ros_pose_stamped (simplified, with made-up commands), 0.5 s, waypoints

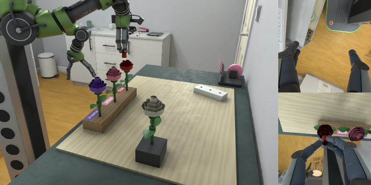R 407 -27 1086, 0 1 -100, -17 -99 -1, 11, tips 0 -15 146, 12 12 146, -12 12 147. L 141 221 868, 15 0 -99, -99 0 -15, 126, tips 0 75 145, 12 -74 147, -12 -74 147. Base. Camera 481 -947 1308, -1 91 -42, 100 1 0
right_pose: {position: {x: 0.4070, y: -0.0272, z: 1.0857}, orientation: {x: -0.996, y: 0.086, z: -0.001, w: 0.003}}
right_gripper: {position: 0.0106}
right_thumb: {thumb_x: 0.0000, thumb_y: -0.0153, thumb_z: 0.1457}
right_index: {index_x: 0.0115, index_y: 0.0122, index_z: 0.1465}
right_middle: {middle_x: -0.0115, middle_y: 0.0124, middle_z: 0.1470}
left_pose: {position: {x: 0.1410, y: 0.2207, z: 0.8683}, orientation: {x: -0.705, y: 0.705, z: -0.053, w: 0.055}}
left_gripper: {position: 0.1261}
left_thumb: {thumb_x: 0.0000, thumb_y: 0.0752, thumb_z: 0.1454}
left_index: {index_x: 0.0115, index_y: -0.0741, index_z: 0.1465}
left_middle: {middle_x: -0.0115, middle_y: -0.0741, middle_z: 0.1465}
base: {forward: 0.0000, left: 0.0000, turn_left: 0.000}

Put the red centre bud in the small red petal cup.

right_pose: {position: {x: 0.4146, y: -0.0289, z: 1.0707}, orientation: {x: -0.996, y: 0.086, z: -0.001, w: 0.003}}
right_gripper: {position: 0.0000}
right_thumb: {thumb_x: 0.0000, thumb_y: -0.0116, thumb_z: 0.1445}
right_index: {index_x: 0.0115, index_y: 0.0103, index_z: 0.1459}
right_middle: {middle_x: -0.0115, middle_y: 0.0094, middle_z: 0.1461}
left_pose: {position: {x: 0.1411, y: 0.2206, z: 0.8683}, orientation: {x: -0.705, y: 0.705, z: -0.053, w: 0.055}}
